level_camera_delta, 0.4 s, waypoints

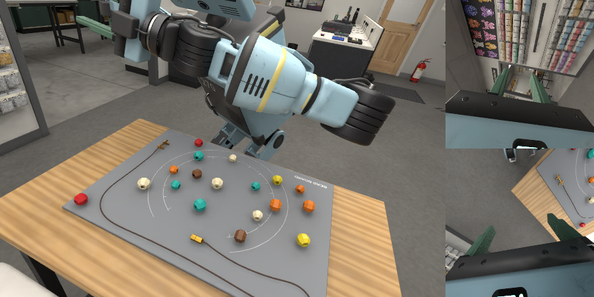R -298 194 814, 0 100 0, 59 0 -81, 110. L -231 57 488, -95 -20 25, -22 97 -5, 45. Base. Camera 475, 6 56 83, 99 -11 0

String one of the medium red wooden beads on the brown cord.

R500500500 L476562393580463471500 B500500500
